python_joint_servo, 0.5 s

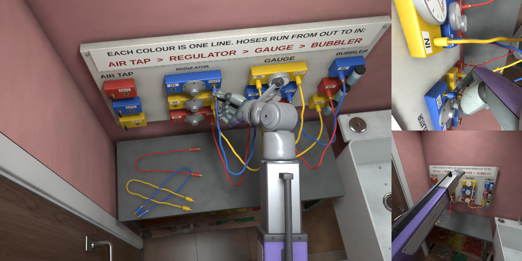R joints 14 109 132 33 -77 125, 772 -39 434, 77 63 -13, -3 -17 -99, 0, tips 11 39 120, 16 61 122, 7 33 70, -8 29 64, -17 31 56. Torso joints 686. Base. Camera 327 128 1277, 38 -9 -92, -24 -97 0
arm.servo_j([0.238, 1.908, 0.132, 0.575, -1.341, 2.187])
arm.gripper.move(0.000)
arm.move_thumb(0.011, 0.039, 0.120)
arm.move_index(0.016, 0.061, 0.122)
arm.move_middle(0.007, 0.033, 0.070)
arm.move_ring(-0.008, 0.029, 0.064)
arm.move_little(-0.017, 0.031, 0.056)
torso.move(0.686)
base.move(0.000, 0.000, 0.000)

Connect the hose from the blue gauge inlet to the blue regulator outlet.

arm.servo_j([0.235, 1.914, 0.140, 0.573, -1.343, 2.194])
arm.move_thumb(0.020, 0.073, 0.101)
arm.move_index(0.023, 0.025, 0.104)
arm.move_middle(0.007, 0.032, 0.070)
arm.move_little(-0.016, 0.031, 0.058)
